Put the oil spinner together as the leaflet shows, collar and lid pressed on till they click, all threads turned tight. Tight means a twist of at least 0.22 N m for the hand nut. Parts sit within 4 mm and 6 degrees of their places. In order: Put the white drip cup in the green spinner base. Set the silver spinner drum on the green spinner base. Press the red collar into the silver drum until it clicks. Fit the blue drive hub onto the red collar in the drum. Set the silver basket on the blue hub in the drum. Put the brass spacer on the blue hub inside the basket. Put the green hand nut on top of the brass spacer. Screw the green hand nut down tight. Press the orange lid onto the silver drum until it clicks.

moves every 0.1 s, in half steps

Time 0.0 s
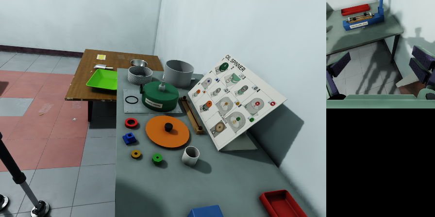C536 R424554230584554494489506401120e344604255

R500500500500500500460
R506502506498502508460e489482497
R514504515496502521460e481456488
R523506524494504529464e480436482
R529508529494504534500e484420477
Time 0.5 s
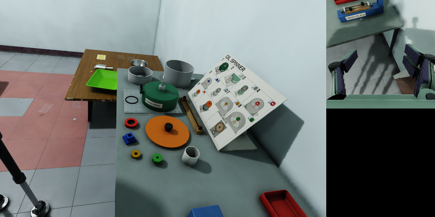C536 R428555233574566490486500401093e341596253

R530508531492504535500e487410478
R529508534493504536500e488396479
R533508536493504536500e485380486
R538508541492504535500
R543510546492504535500e502352499
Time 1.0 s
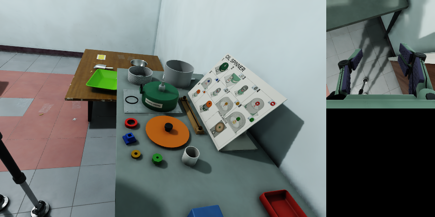C536 R437558243548586482484488402078e339568248

R548510551494504534500e511334510
R552512557498504532500e544354504
R566514568498502529500e584384490
R573514573499500519500
R575514577502498508500e601460478
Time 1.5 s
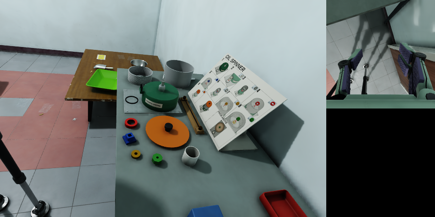C536 R454561261524595479485482403078e354532247

R573514578506496499500e595482479
R576514578507496496500e589484485
R576514578508496493500e588488488
R578514577509496492500e599512484
R577514576509496492500e602514489
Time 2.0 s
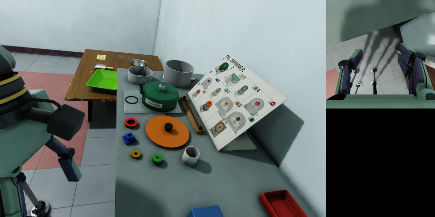C536 R474565282528595486488489401078e380529243

R578516577508496493500e598502501
R575514577508496493500e603510505
R575512577508496493500e606522507
R577514576508496493500e598514517
R579516579508496493500e592502527
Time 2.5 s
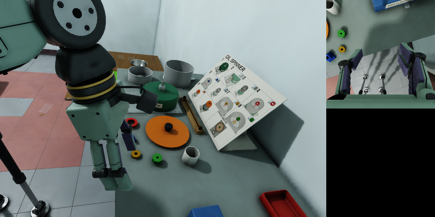C536 R494569303533594493491495401078e408531245

R575514577508498493500e585500531
R575512577506498494500e596520534
R578516577506496494500e597534536
R577520576508496493500e583526539
R575524572507498491500e571516542
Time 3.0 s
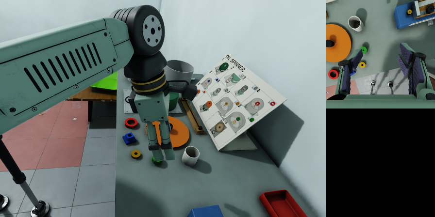C536 R515574324537593499493502400078e433535255

R572528571504498491500
R572540571502496492500
R568550564501498490500
R562564559499498494500
R553576550498498497500
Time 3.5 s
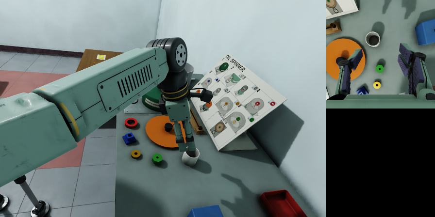C536 R532588342541591500495502400078e451540269

R541578538497498499500
R528568523496500500500
R514546512
R504520502498500501500
hold
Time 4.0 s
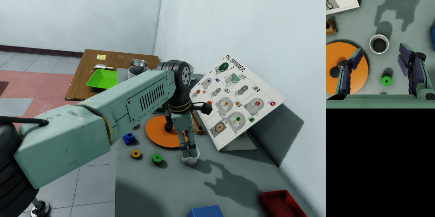C536 R537600346540591498495500400078e458546276

hold
R503502501
R509518504502500499500
R515536505
R519546505
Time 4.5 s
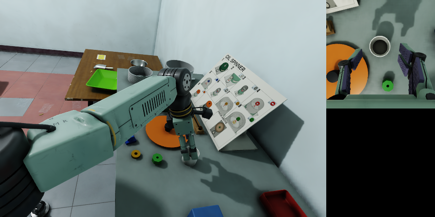C536 R540605347541591498495500400078e459548276

R522546501
R520544498
R516538500
R512530500
R509522499
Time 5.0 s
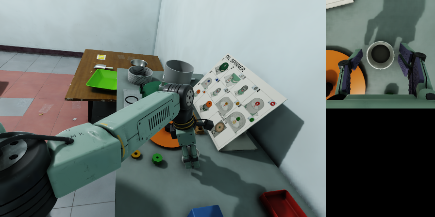C536 R544615347541591498495500400078e461554279

R506512499
hold
R500500500
R500500500500500500466
hold
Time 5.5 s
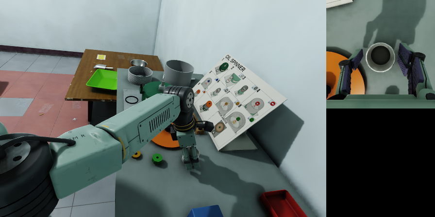C536 R545616347541591498495500400073e462555279

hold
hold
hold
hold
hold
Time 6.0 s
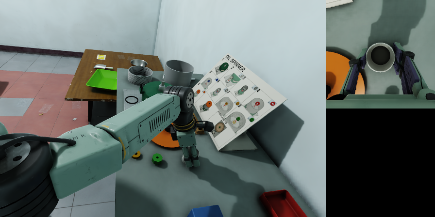C536 R545616347541591499495500400051e462555279

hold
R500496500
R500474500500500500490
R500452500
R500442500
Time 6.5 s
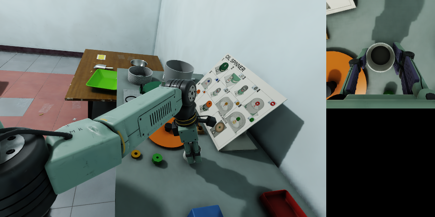C536 R545609347541591499495501400051e461552279

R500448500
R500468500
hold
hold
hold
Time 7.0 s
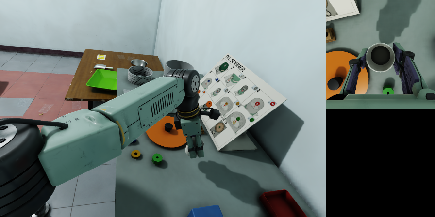C536 R545604347541591498495500400051e461549279

R500500500
R497498502
R473496513502496499500
R447492529503492501500
R426492544504488502500
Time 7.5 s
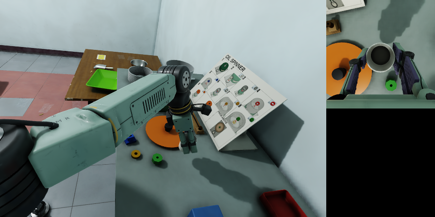C536 R537603351541591501499502400050e459548277

R416496554506486506500
R411500562506484506500
R411502566506484506500
R414502571506486506500
R419502575506486506500
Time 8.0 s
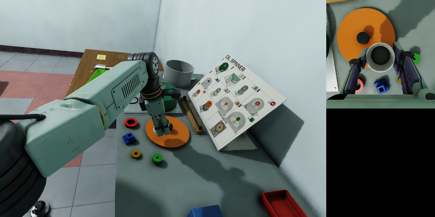C536 R514603368536592511513507401050e459547276

R424502579504486507500e522504533
R427500582503486505500e526506540
R430500585502484503500
R432502586504486502500
R437502586503486501500
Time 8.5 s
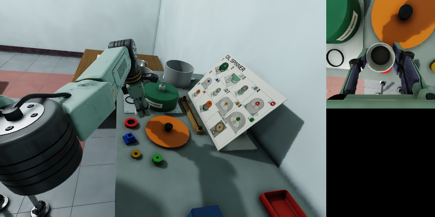C536 R494603391531593518525510404050e465547288

R439500589500486500500
R444500591498488497500
R443500593497488495500
R446502594496488493500
R450504592493488492500
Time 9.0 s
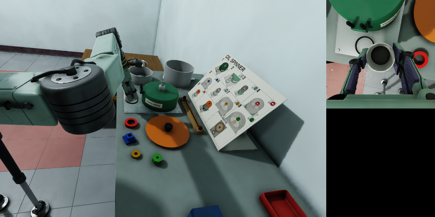C536 R479603415533592519536506407050e472544312

R459506580492490491500
R471508561495494491500
R484506532
R494502510
hold
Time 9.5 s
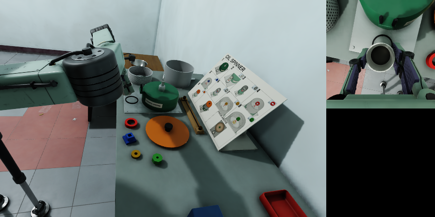C536 R474605426537591517540501408050e472542328

R499500498500498500500
hold
hold
R516516504
R532530507
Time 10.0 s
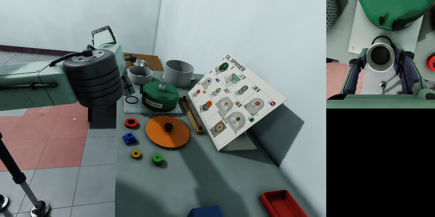C536 R476607427537591517541500409050e472543328

R535538508
R530536508
R518532503
R505528501
R500516500
